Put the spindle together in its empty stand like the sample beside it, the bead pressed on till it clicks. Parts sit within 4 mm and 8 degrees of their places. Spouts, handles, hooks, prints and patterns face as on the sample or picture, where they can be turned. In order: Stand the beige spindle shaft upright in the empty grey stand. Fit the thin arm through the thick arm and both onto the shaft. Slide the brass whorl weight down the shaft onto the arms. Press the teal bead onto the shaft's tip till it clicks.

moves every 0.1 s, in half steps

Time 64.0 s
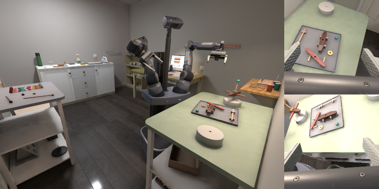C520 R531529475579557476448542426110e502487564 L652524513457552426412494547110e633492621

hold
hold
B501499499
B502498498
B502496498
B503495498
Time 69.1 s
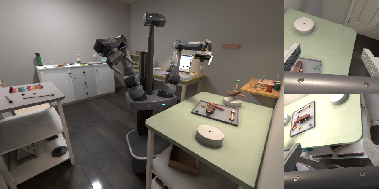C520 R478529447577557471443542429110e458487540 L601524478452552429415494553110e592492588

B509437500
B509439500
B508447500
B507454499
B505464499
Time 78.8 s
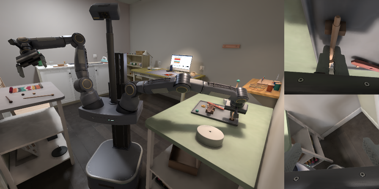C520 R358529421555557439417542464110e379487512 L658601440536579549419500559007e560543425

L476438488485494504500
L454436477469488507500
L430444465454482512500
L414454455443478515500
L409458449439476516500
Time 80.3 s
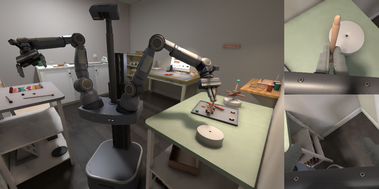C520 R357529421555557439417542464110e379487512 L599563407509571430400505492007e523489456

L463476481473490508500
L482488489486496505500
hold
L500500500500500500500
hold
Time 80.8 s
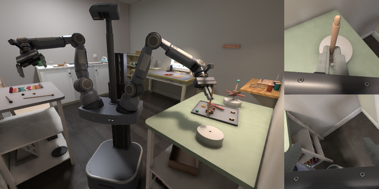C520 R357529421555557439417542464110e379487512 L594560404510562422401500487007e520487459

hold
hold
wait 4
L496504483
L492508463
L490512446
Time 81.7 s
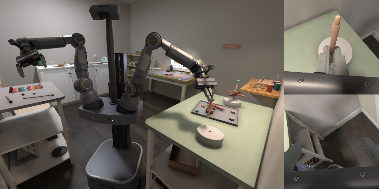C520 R357529421555557439417542464110e379487512 L594561400510562422401500487007e520487458

L488514438
L487514435
L489514442
L493516459
L495518478
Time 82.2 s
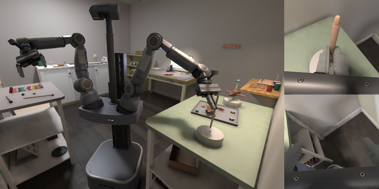C520 R357529421555557439417542464110e379487512 L591565385510562422401500487007e523489455

L496520491
L498520500
L500520502
L500518502
hold
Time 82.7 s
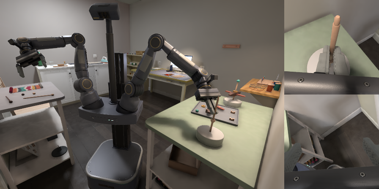C520 R357529421555557439417542464110e379487512 L591571384510562422401500487007e525490453

L500502502
L500498502
hold
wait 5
L500508500
L500518502
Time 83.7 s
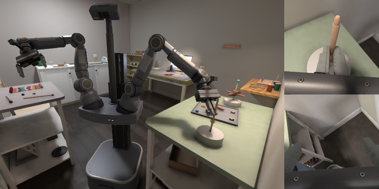C520 R357529421555557439417542464110e379487512 L591572384510562422401500487007e525490453

L500524502
L500522502
L498518500502500500500
L498512500
hold
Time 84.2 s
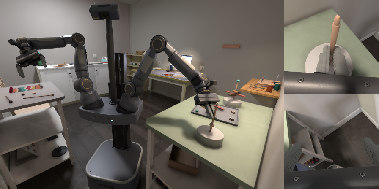C520 R357529421555557439417542464110e379487512 L591577384510563423401500487007e527492451

hold
hold
L500498502500500500529
hold
hold
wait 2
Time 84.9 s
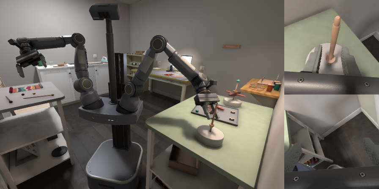C520 R357529421555557439417542464110e379487512 L591577384510563423401500487036e527492451

hold
L497496512
L494488532
L494480552
L496474569
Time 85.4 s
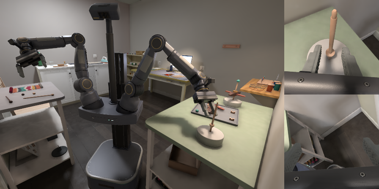C520 R357529421555557439417542464110e379487512 L590575390510563423401500487036e525490453

L507480580498498500500
L524492588498496500500
L538506589498494500500
L545512593498492500500
L548512592496492499500
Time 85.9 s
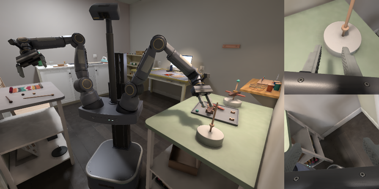C520 R357529421555557439417542464110e379487512 L596574410513561422401500484036e527491454

L549512594496492499500
L551514595498492500500
L552514593499492498500
L550512590497492497500
L550512592496492499500
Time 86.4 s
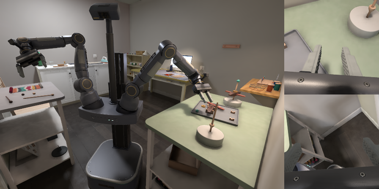C520 R357529421555557439417542464110e379487512 L611578438520559422403501476036e542501453

L548512592498492500500
L547514594498492500500
L549512594496492499500
L550512592496492499500
L549512594499492498500
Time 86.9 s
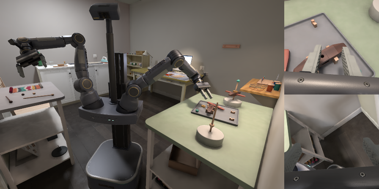C520 R358529421555557439417542464110e379487512 L625581463525557422405500469036e557515461

L548512592499492498500
L546512589496492499500
L543512585496492499500
L536510571
L526504547499496498500
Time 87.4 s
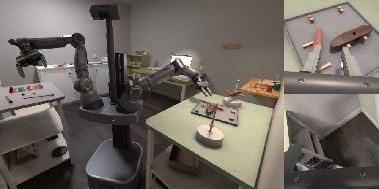C520 R358529421555557439417542464110e379487512 L637585485530555422407500464036e565531478

L512502526
L504500509
L500498500500498500500
hold
hold
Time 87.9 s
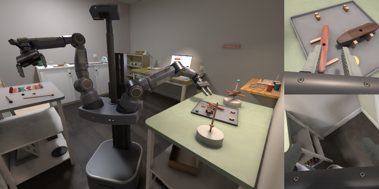C520 R358529421555557439417542464110e379487512 L639585488532554422407500462036e566533481

hold
L507514498
L516530494
L521544491
L523548489
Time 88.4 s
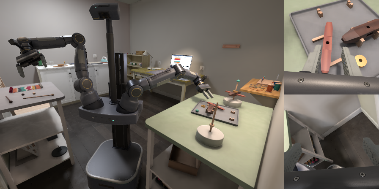C520 R358529421555557439417542464110e379487512 L642593487532554422407500462036e567537482

L519546490
L513536489
L507526489
L502520490
L499512496
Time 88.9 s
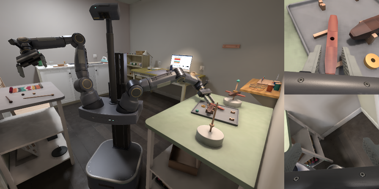C520 R358529421555557439417542464110e379487512 L645601485532554422407500462036e569544483

L499504498e504508493
hold
hold
L498496501500500500464
hold
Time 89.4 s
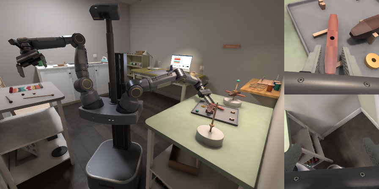C520 R358529421555557439417542464110e379487512 L645601485532554422407500462036e570545482

L498498500
hold
hold
hold
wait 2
L498494500
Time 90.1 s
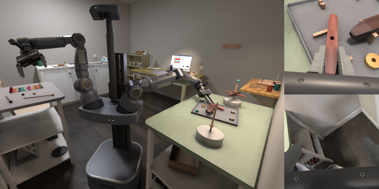C520 R358529421555557439417542464110e379487512 L645601485532554422407500462021e570545482

L498474500
L494452499500498498500
L476440498500488498500
L452442495500476500500
L432456492500468500500
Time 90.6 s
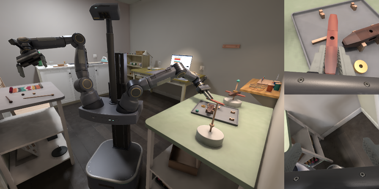C520 R358529421555557438417542464110e379487512 L641590484539554426411500454021e566531476

L422474491500464500500
L415484488500462502500
L408486482500464502500
L403488475500468502500
L409490470500474502500
